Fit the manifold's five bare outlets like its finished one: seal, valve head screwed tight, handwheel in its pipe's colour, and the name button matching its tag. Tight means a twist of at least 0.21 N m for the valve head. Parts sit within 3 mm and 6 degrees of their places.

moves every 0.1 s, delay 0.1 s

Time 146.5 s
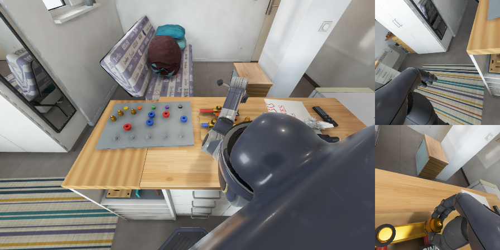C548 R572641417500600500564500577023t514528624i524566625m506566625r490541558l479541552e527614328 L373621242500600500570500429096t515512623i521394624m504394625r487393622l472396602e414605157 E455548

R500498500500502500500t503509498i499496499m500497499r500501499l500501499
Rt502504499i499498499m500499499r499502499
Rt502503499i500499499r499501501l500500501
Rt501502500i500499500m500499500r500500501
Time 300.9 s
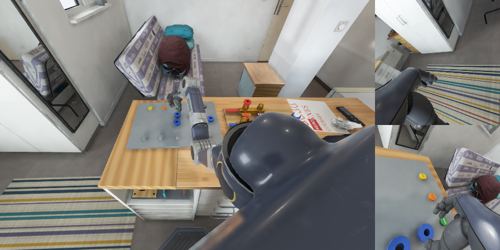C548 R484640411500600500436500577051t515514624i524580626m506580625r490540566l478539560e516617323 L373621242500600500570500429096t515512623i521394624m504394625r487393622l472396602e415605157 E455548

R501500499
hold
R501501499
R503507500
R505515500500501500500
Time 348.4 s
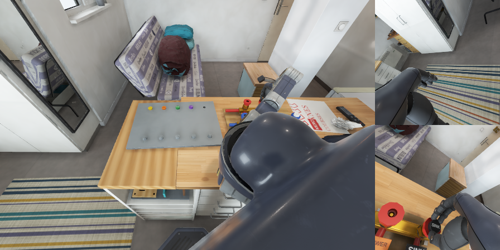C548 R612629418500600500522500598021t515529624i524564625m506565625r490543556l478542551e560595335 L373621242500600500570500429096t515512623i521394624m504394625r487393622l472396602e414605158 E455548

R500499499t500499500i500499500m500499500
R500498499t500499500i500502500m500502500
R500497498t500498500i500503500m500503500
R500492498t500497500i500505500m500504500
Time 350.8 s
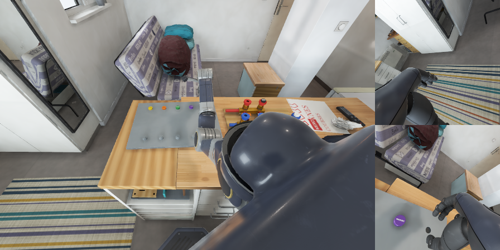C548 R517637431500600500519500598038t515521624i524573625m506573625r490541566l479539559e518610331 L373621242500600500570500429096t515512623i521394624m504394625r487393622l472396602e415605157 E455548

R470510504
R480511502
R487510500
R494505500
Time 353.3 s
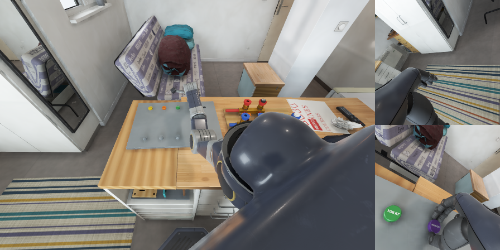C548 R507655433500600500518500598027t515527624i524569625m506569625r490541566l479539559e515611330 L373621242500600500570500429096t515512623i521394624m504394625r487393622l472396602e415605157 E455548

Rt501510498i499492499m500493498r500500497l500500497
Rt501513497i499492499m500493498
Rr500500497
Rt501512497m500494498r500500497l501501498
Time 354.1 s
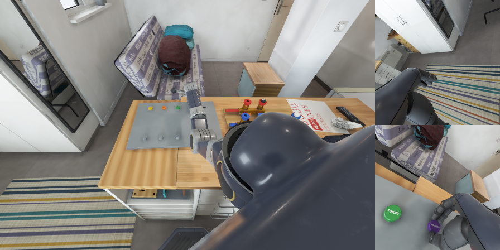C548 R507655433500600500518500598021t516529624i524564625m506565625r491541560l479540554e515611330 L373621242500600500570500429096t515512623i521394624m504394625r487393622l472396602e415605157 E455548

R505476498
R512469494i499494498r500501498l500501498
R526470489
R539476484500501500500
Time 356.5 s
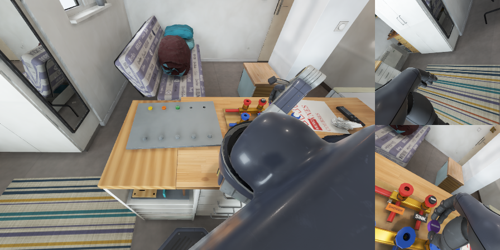C548 R614616391500600500523500597021t516529624i524564625m506564625r490543556l478542551e559604328 L373621242500600500570500429096t515512623i521394624m504394625r487393622l472396602e414605158 E455548

R522500490
R515503493
R507502496
R502500498
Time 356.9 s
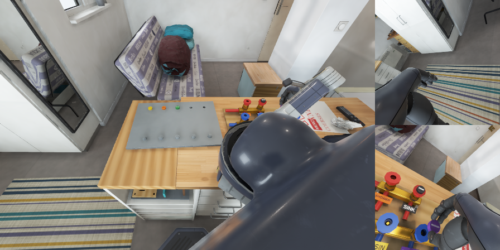C548 R623617388500600500523500597021t516529624i524564625m506564625r490543556l478542551e563603327 L373621243500600500570500429096t515512623i521394624m504394625r487393622l472396602e414605158 E455548

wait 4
R500499498
hold
hold
R500507498
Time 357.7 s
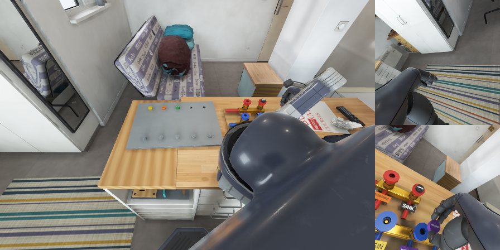C548 R623617388501600500523500597021t516529624i524564625m506564625r490543556l478542551e563603327 L373621243500600500570500429096t515512623i521394624m504394625r487393622l472396602e414605158 E455548

R500514498500499501500
R500517498
R501516498
R501513498
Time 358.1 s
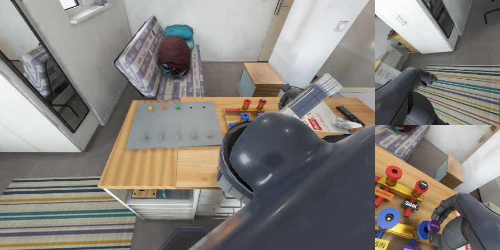C548 R623624388500600500522500598021t516529624i524564625m506564625r490543556l478542551e562605326 L373621243500600500570500429096t515512623i521394624m504394625r487393622l472396602e414605158 E455548

R500509498
R500507498
R500506499
R500505499
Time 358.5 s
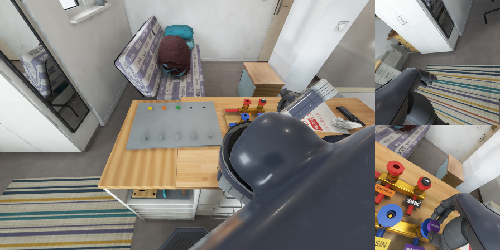C548 R623628387500600500522500598021t516529624i524564625m506564625r490543556l478542551e561607325 L373621243500600500570500429096t515512623i521394624m504394625r487393622l472396602e414605158 E455548

R500505498
R500504498
R500503499
R500502499
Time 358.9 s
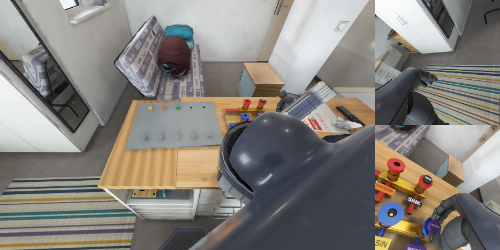C548 R623629388500600500522500598021t516528624i524564625m506564625r490543556l478542551e561608324 L373621243500600500570500429096t515512623i521394624m504394625r487393622l472396602e414605158 E455548

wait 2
R500501499t501510498i499495499m500496499
R500500499t500503499i500498499m500499499
R500499499t500499500i500501500m500501500
R500498499t500498500i500502500m500502500
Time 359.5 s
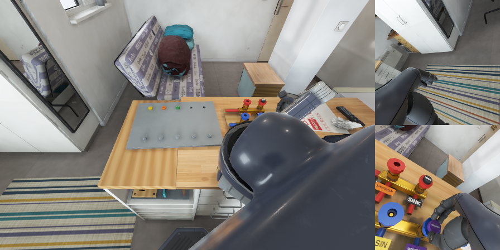C548 R623629388500600500522500598023t515527624i524564625m506565625r490543556l478542551e561608324 L373621243500600500570500429096t515512623i521394624m504394625r487393622l472396602e414605158 E455548

R500492498t500497500i500504500m500503500
R498485499t500496500i500505500m500504500
R488480503i500505500m500505500r500500503l500498504
R477478508r500499504l500499503
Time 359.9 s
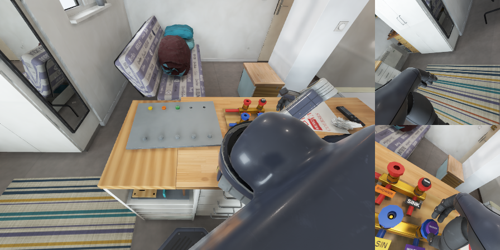C548 R620624388500600500522500598031t515523624i524570625m506570625r490543556l478542551e560607326 L373621243500600500570500429096t515512623i521394624m504394625r487393622l472396602e414605158 E455548

R464483513500499500500r500498507l501498506
R454491516t500497500i500503500m500502500r500499504l500500503
R450498517r500501504l500500503
R451501517t500498500r500500502l500500502
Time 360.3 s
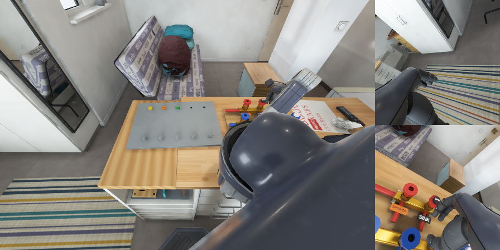C548 R602620395500600500521500598037t515521624i524573625m506573625r490541563l478540557e551610327 L373621243500600500570500429096t515512623i521394624m504394625r487393622l472396602e414605158 E455548

R451503517500499500500r500500502
R451504518
R451504518r500499501l501500501
R451504517r500499501
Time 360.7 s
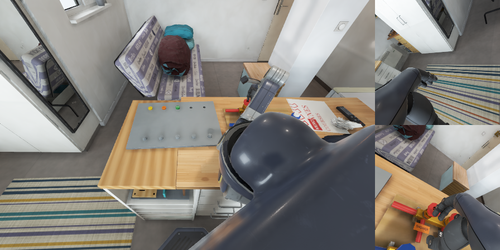C548 R580621404500600500520500598038t515520624i524574625m506573625r490541565l478540558e540614327 L373621242500600500570500429096t515512623i521394624m504394625r487393622l472396602e414605158 E455548

R451503518l500499501
R451504518500499501500r500500501l500499501
R451505518r500500501
R451504517
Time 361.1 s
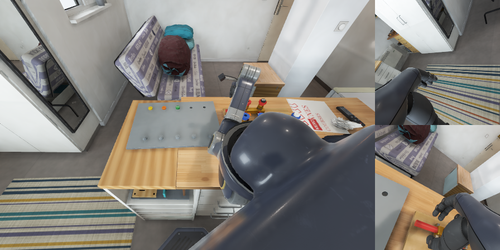C548 R558624412500600500520500598038t515520624i524574625m506573625r490540566l478539560e532615327 L373621242500600500570500429096t515512623i521394624m504394625r487393622l472396602e414605157 E455548

R451504517
R451504518
R451504518500499500500
R452504517
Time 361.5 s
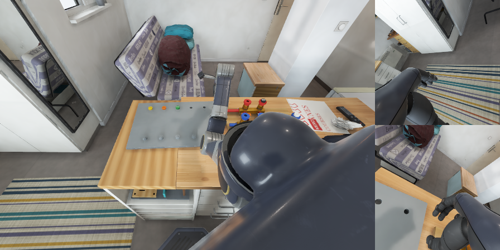C548 R536626421500600499519501598038t515520624i524574625m506573625r490540566l478539560e524613329 L373621242500600500570500429096t515512623i521394624m504394625r487393622l472396602e414605157 E455548

R453505517501499500500
R456506516
R462506513
R469507511
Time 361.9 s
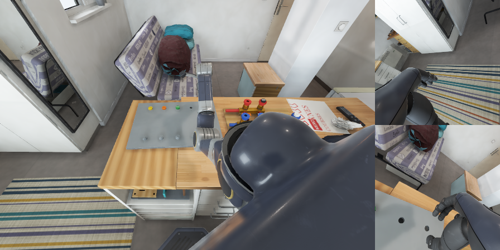C548 R516629428500600500518500598038t515520624i524574625m506573625r490540566l478539560e517609331 L373621242500600500570500429096t515512623i521394624m504394625r487393622l472396602e415605157 E455548

R479508507
R487508504
R495505501
R499501500
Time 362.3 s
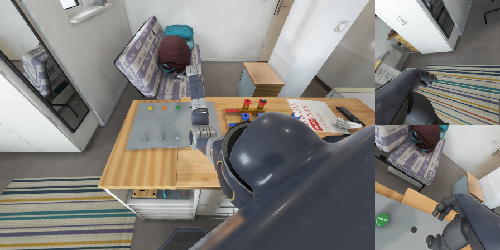C548 R509632431500600500518500598038t515520624i524574625m506573625r490540566l478539560e515608332 L373621242500600500570500429096t515512623i521394624m504394625r487393622l472396602e415605157 E455548

hold
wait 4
R502500499
hold
hold
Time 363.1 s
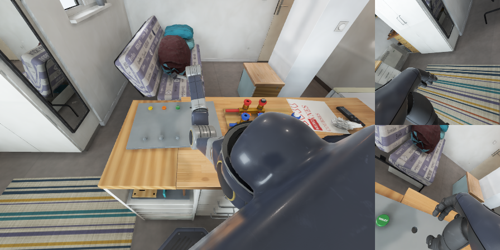C548 R509632431500600500518500598038t515520624i524574625m506573625r490540566l478539560e515608332 L373621242500600500570500429096t515512623i521394624m504394625r487393622l472396602e415605157 E455548

hold
B503503500
B512512500
B523523500
B531530500
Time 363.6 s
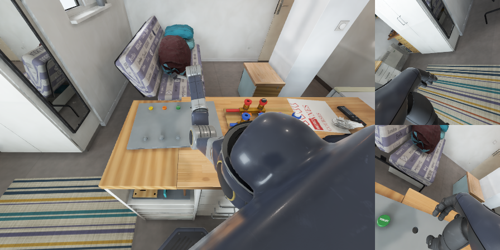C548 R508632431499600500518500598038t515520624i524574625m506573625r490540566l478539560e509608332 L372620242499600500570500429096t515512623i521394624m504394625r487393622l472396602e409605157 E455548

B533532500
B529529500
B520521500
B509509500
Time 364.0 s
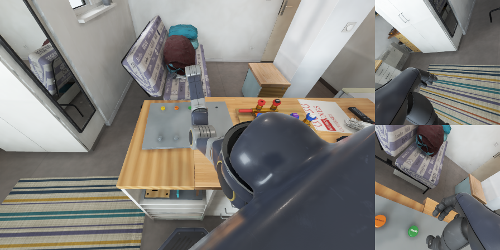C548 R510632431501600500518500598038t515520624i524574625m506573625r490540566l478539560e517608332 L374622242501600500570499429096t515512623i521394624m504394625r487393622l472396602e417605157 E455548

R510499499
hold
hold
hold
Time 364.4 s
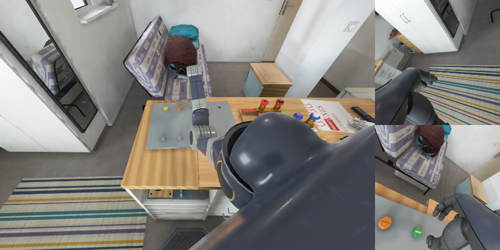C548 R509632431499600500518500598038t515520624i524574625m506573625r490540566l478539560e513608332 L373620242500600500570500429096t515512623i521394624m504394625r487393622l472396602e413605157 E455548

hold
hold
hold
hold
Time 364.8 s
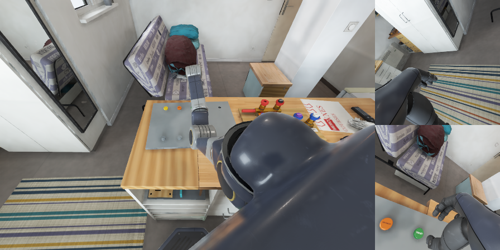C548 R510632431500600500518500598038t515520624i524574625m506573625r490540566l478539560e516608332 L373621242500600500570500429096t515512623i521394624m504394625r487393622l472396602e415605157 E455548

hold
R501503500
R500506500
R500509499
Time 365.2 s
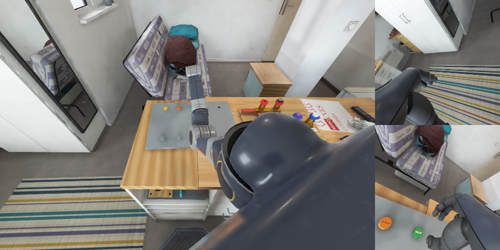C548 R509633431500600500518500598038t515520624i524574625m506573625r490540566l478539560e515608332 L373621242500600500570500429096t515512623i521394624m504394625r487393622l472396602e414605157 E455548

R501512498
R502513499
R503513500
R502511499
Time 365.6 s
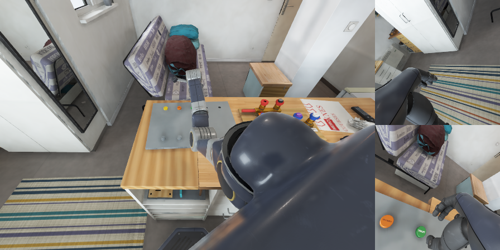C548 R510638431500600500518500598038t515520624i524574625m506573625r490540566l478539560e516610331 L373621242500600500570500429096t515512623i521394624m504394625r487393622l472396602e415605157 E455548

R501508499
R501505499
R501503499
hold
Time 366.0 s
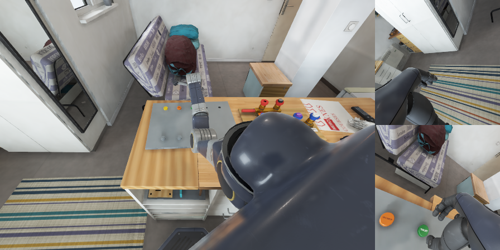C548 R510642431500600500518500598038t515520624i524574625m506573625r490540566l478539560e516611330 L373621242500600500570500429096t515512623i521394624m504394625r487393622l472396602e415605157 E455548

hold
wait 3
R500499500
hold
R500499499
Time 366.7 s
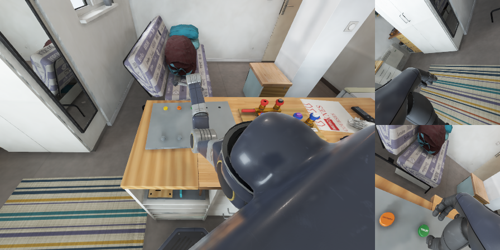C548 R510642431500600500518500598038t515520624i524574625m506573625r490540566l478539560e516610330 L373621242500600500570500429096t515512623i521394624m504394625r487393622l472396602e415605157 E455548

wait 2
R500507499
R500515498
R501518498
R501518499
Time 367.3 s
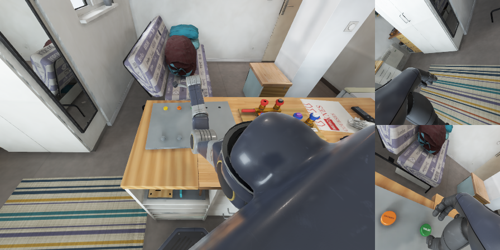C548 R510647431500600500518500598038t515520624i524574625m506573625r490540566l478539560e516612329 L373621242500600500570500429096t515512623i521394624m504394625r487393622l472396602e415605157 E455548

R501516499
R501513499t500504500i500496500m500496500
R501510499t500510500i500489500m500490500
R500507499t500504500i499498500m500498500r500500499l500500499
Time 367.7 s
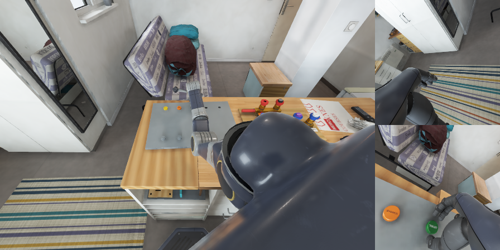C548 R510653431500600500518500598034t515522624i524571625m506571625r490540566l478539560e516613328 L373621242500600500570500429096t515512623i521394624m504394625r487393622l472396602e415605157 E455548

Ri499498500m500498500r500499500l501500500
R501501499500499500500t500499500i500499500m500499500r500500501
Rt500505499i500495499m500495499r500500499l500500499
R501501499500501500500t501511498i499493499m500493498r500500497l500500498
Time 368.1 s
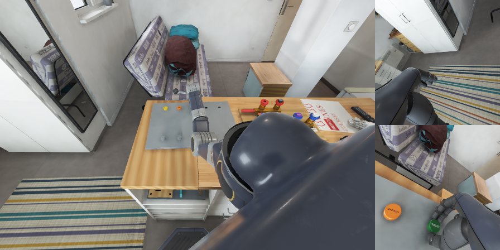C548 R510655431500600500517500598026t515526624i524567625m506567625r490540566l479539560e517613328 L373621242500600500570500429096t515512623i521394624m504394625r487393622l472396602e415605157 E455548

Rt501514496i499493498m500493497l501500497
Rt501513497m500494498r500500497
Ri499493498m500494498r500500497l501501497
Rr500500497
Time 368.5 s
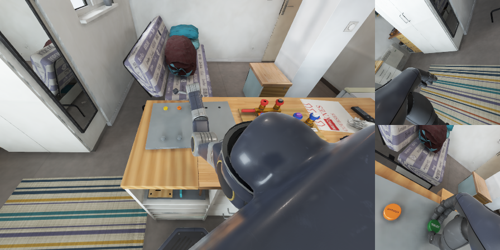C548 R510655431500600500518500598021t515529624i524564625m506565625r490540563l479539557e516613328 L373621242500600500570500429096t515512623i521394624m504394625r487393622l472396602e415605158 E455548

R501499499r500500497l500500498
R501494499r500500497l500500498
R501486499
R505474497r500501498l500501498
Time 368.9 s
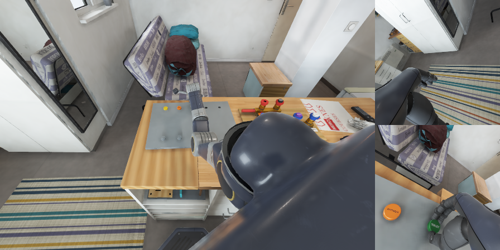C548 R510653431500600500518500598021t515529624i523564625m506565625r490540559l479540554e516613328 L373621242500600500570500429096t515512623i521394624m504394625r487393622l472396602e415605157 E455548

R512467493
R526469487
R539475482r500501499l500501499
R545480479
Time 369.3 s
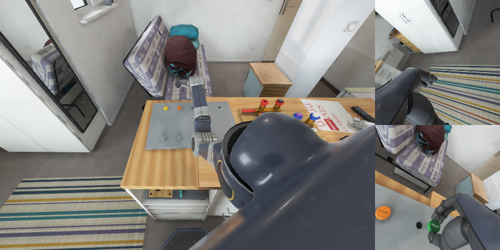C548 R518641427500600500518500598021t515528624i523564625m506564625r490541558l479541552e519615326 L373621242500600500570500429096t515512623i521394624m504394625r487393622l472396602e415605157 E455548

R547482478499501500500
R548484478r499501499l500501499
R547485478500501500500
R547485478
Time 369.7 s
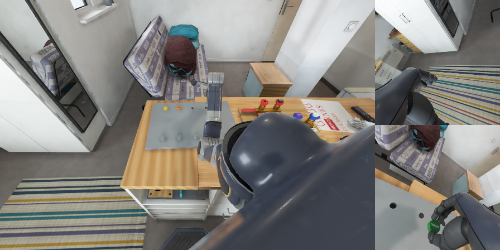C548 R538633417500600500520500598021t515528624i523564625m506564625r490542557l478542551e525618323 L373621242500600500570500429096t515512623i521394624m504394625r487393622l472396602e414605157 E455548

R548486478
R548485478499501500500
R547485478
R547485478500501500500
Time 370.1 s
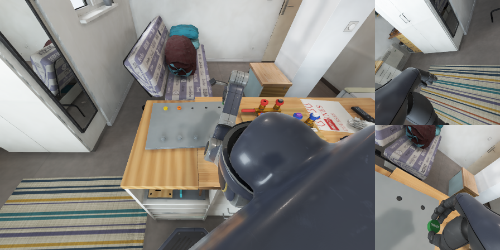C548 R559627408500600500521500598021t515528624i523564625m506564625r490542556l478542551e532618323 L373621242500600500570500429096t515512623i521394624m504394625r487393622l472396602e414605157 E455548

R547485478
R547486477
R547486477500501500500
R546486479
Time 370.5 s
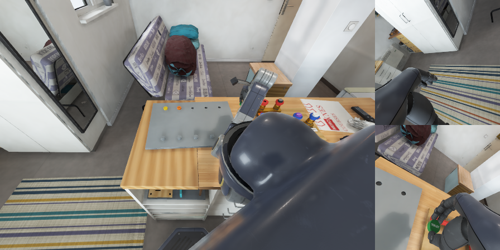C548 R580621398500600500522500598021t515528624i523564625m506564625r490542556l478542551e541616325 L373621242500600500570500429096t515512623i521394624m504394625r487393622l472396602e414605158 E455548

R544488480499501500500
R538491482
R531495485
R523500488
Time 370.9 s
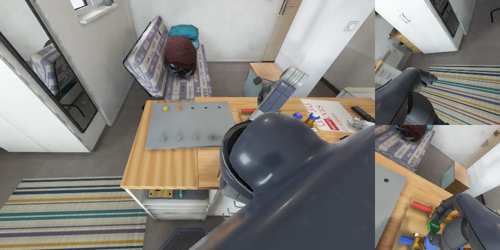C548 R598616390500600500523500597021t515528624i523564625m506564625r490542556l478542551e549612326 L373621242500600500570500429096t515512623i521394624m504394625r487393622l472396602e414605158 E455548

R515503492
R507502496
R502501498
hold
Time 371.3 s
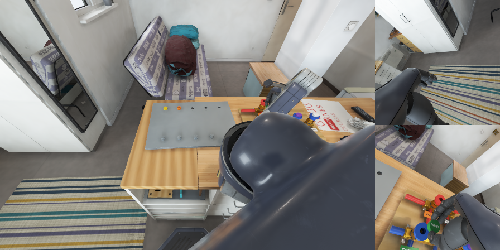C548 R603617388500600500523500597021t515528624i523564625m506564625r490542556l478542551e551611326 L373621242500600500570500429096t515512623i521394624m504394625r487393622l472396602e414605158 E455548

hold
R500505498501499500500
R500512498501497500500
R501516498500497500500
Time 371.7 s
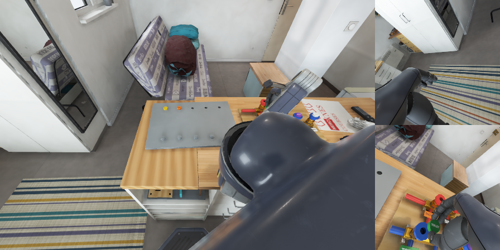C548 R603619387500600500521500598021t515528624i523564625m506564625r490542556l478542551e551613325 L373621242500600500570500429096t515512623i521394624m504394625r487393622l472396602e414605158 E455548

R501516498500498500500
R500513499
R500509499
R500507499
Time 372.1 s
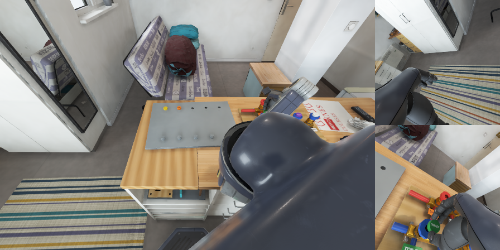C548 R603626387500600500519500598021t515528624i523564625m506564625r490542556l478542551e550615322 L373621242500600500570500429096t515512623i521394624m504394625r487393622l472396602e414605158 E455548

R501506499
R501506499
R500505499
R500504499
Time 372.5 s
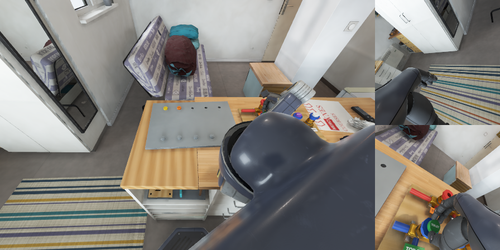C548 R604629387500600500519500598021t515528624i523564625m506564625r490542556l478542551e549616321 L373621242500600500570500429096t515512623i521394624m504394625r487393622l472396602e414605158 E455548

R500503499
hold
R500501498
hold
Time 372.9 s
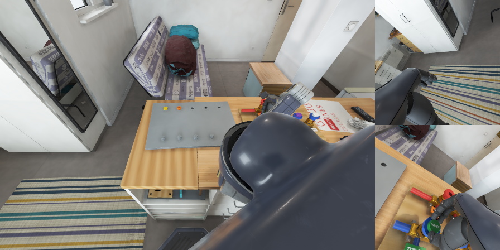C548 R603629387500600500519500598021t515528624i523564625m506564625r490542556l478542551e549616321 L373621243500600500570500429096t515512623i521394624m504394625r487393622l472396602e414605158 E455548

hold
R501500499t501510498i500496499m499495499r500501500
R501499499t500503500i500499500m500498500
Rt500499500i500501500m500501500r500499500
R500497499t500498500i500502500m500502500r500499500
R500492499t500497500i500503500m500504500
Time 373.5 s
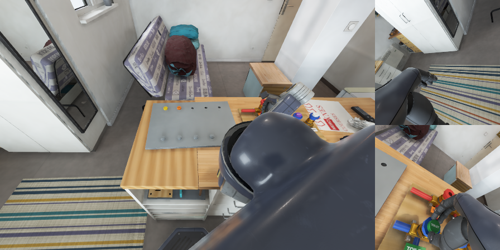C548 R603629387500600500519500598024t515527624i524566625m506565625r490542556l478542551e549616321 L373621242500600500570500429096t515512623i521394624m504394625r487393622l472396602e414605158 E455548

R498485500t500496500i500504500m500504500
R488480503m500504500r500500501l500499501
R475478508r500498503
R462485513i500502500r500499506l501498505
